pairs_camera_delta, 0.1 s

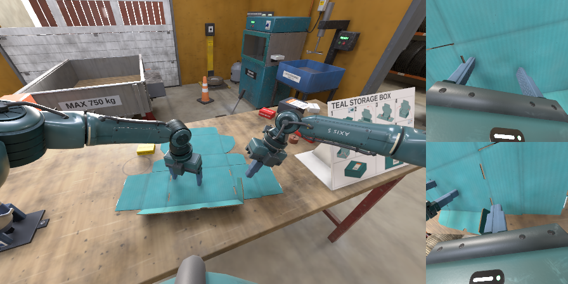R 122 104 553, -40 76 51, 91 25 34, 0. L -93 132 599, 2 75 66, 95 18 -24, 86. Base. Head -6 38. Camera 487, 0 -79 -61

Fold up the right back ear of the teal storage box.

R: position x=+13 y=-30 z=+44 rotation rx=+1.5 ry=+6.1 rz=-7.9 | L: position x=+0 y=+9 z=+6 rotation rx=-0.3 ry=+0.7 rz=+0.2 grip=+1 | base forward=+0 left=+0 turn_left=+0.0 | head pan=+0.1 tilt=+0.0
